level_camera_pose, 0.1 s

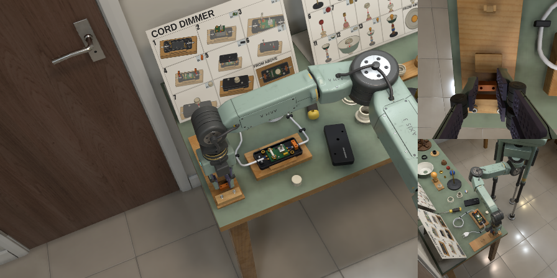R -105 928 529, 0 100 0, 93 0 36, 25. Base. Camera 966, -12 80 58, 99 15 0
R474732382500600500593500536025 B500500500

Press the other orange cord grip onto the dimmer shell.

R475726383500600500591501542015
